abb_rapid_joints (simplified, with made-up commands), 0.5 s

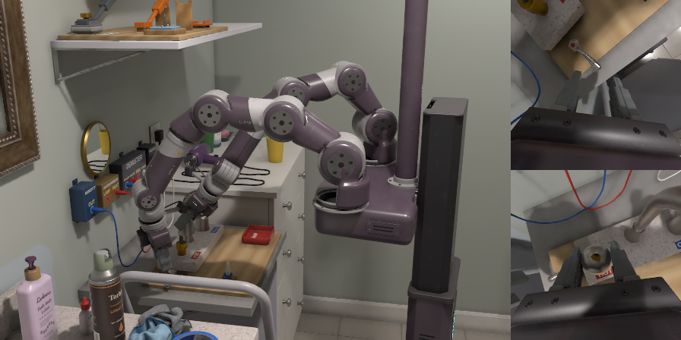R joints -35 34 56 55 -86 23 -64, 559 50 148, 64 -4 -77, -5 -100 1, 44. L joints 13 55 18 74 32 39 9, 533 221 109, 6 -33 -94, -73 63 -26, 46. Torso joints 823. Base. Camera -240 1446 782, 36 -89 -29, -93 -38 -1
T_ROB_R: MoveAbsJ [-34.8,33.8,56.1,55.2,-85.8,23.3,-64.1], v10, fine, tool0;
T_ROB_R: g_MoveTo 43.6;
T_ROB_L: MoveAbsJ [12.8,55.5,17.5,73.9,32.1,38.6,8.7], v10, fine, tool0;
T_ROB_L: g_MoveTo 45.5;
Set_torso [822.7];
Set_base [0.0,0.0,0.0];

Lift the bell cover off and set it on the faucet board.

T_ROB_R: MoveAbsJ [-40.8,15.2,83.4,56.6,-101.3,27.1,-41.3], v300, fine, tool0;
T_ROB_R: g_MoveTo 33.8;
T_ROB_L: MoveAbsJ [10.4,52.9,21.5,71.5,23.7,36.4,-39.2], v40, fine, tool0;
Set_base [0.1,-0.1,0.0];
